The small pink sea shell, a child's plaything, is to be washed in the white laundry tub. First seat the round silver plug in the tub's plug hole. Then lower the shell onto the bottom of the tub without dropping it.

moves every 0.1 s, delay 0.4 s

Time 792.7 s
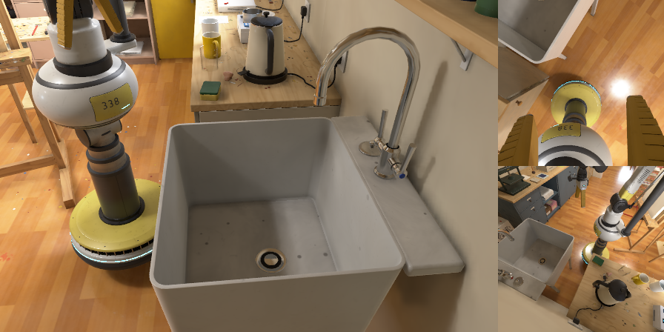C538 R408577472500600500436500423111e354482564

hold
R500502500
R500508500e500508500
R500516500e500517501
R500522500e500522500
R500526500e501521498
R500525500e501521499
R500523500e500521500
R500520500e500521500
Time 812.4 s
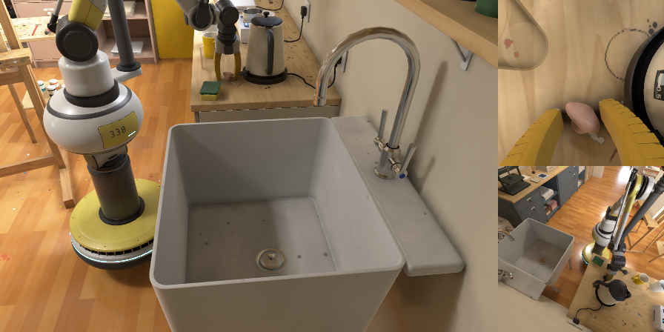C538 R480657595497599514598500518049e414520559

R500500500500500500490
R500500500500500500490
R500501500500500500490
R500501500500500500490
hold
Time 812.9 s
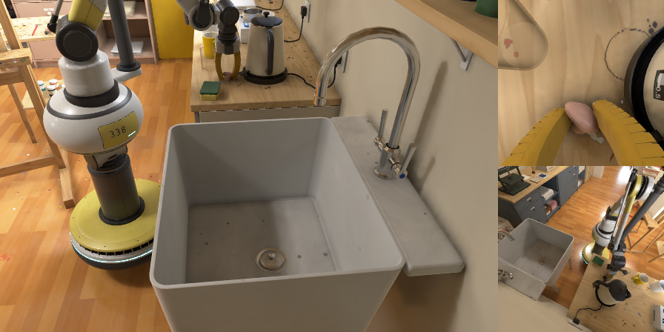C538 R481657595497599514598500518032e415520559

hold
R500490500
R500478500
R499468497
R499465492501501499500
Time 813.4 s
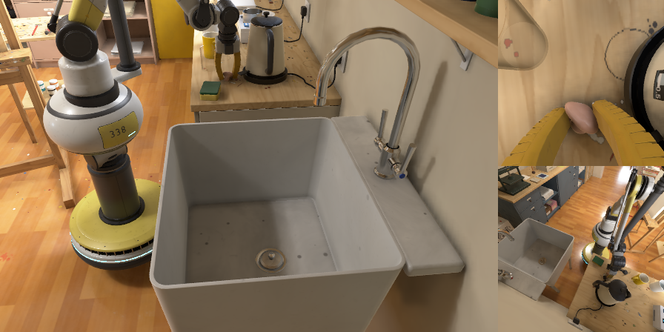C538 R481657595497599514598500518032e415520559

R499468482501504498500
R499472472502507497500
R499476460502509497500
R499478451501511497500
R500480447501513495500
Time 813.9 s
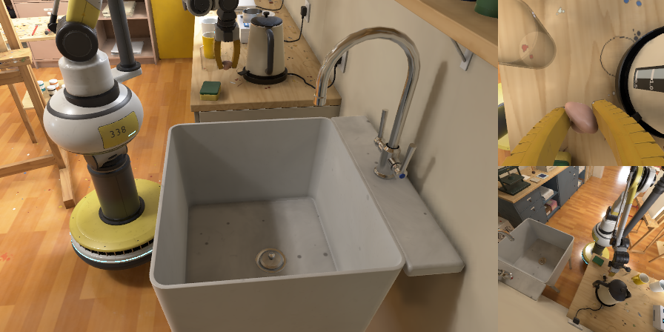C538 R480643592498599515599500517032e406515555

R500480443501514494500
R501482442501515493500
R503485442500515493500
R504487441500516493500
R505489440500516493500
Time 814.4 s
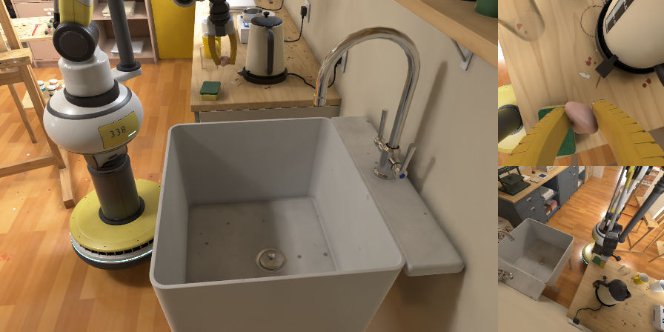C538 R480630569508598518600493497032e390508545

R507492439499515495500
R509495439498515497500
R510498439498515498500
R511500439498514498500
R513504441498513498500
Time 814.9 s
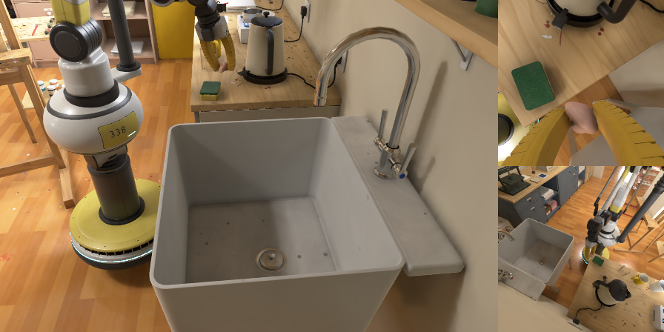C538 R482623538524596517594482470032e376506540

R514507440499513499500
R515511442499512500500
R516515442499511500500
R518520445499509500500
R518525446499508500500
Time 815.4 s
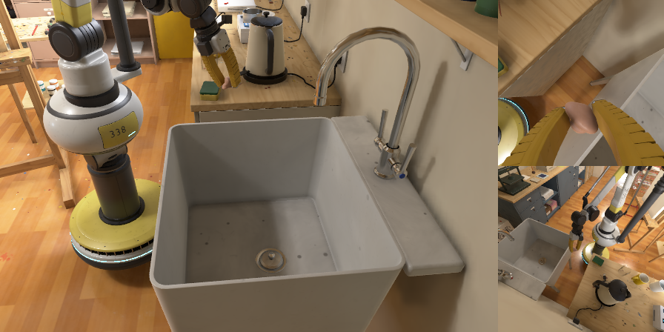C538 R487623506531595509583478448032e381507536

R517531449499508500500
R515535454499507500500
R515540459500505501500
R514546463501505503500
R513549469502504504500
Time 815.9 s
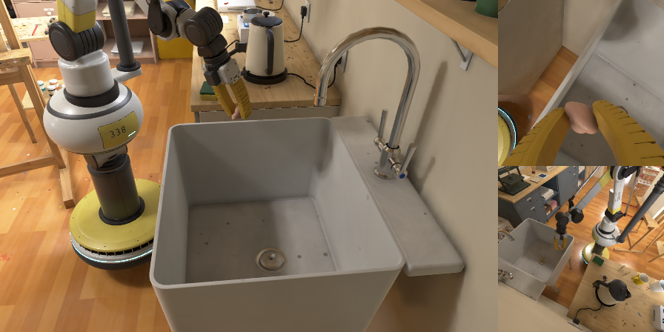C538 R496633476532595504572478434032e398512523

R511551473502503504500
R510555478503502504500
R509557482503502504500
R508556487503501505500
R507558490503501505500
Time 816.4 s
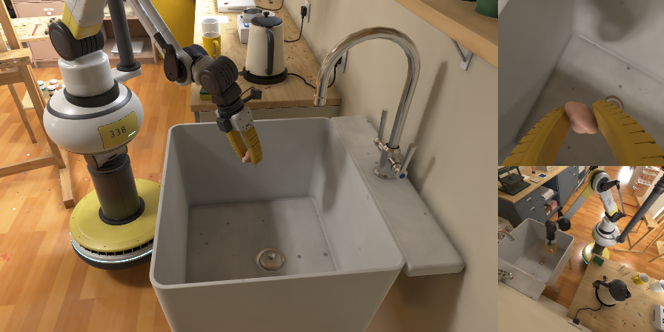C538 R503656457529596504567483428032e416528505

R507558493503501505500
R504554496503500505500
R503550498503500504500
R503543499502500503500
R501536500501500502500
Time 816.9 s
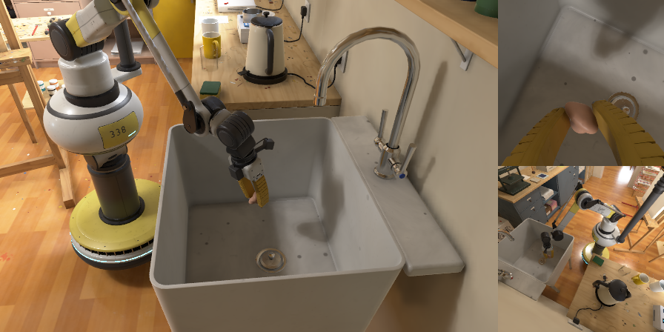C538 R508687449521597509566493425032e432553491

R501530500
R500522499500500501500
R500516500
R500508500
hold
